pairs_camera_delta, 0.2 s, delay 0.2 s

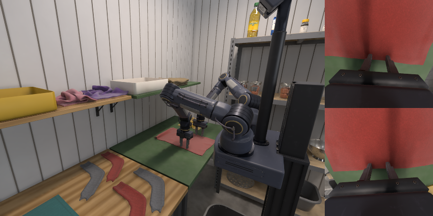R 314 224 1314, 0 96 27, -78 -17 60, 41. L 159 275 1128, 0 96 26, 78 17 -60, 40. Base. Camera 585, 1 -96 -27

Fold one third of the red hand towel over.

R: position x=+0 y=+5 z=+1 | L: position x=+0 y=+5 z=+1 | base forward=+0 left=+0 turn_left=+0.0
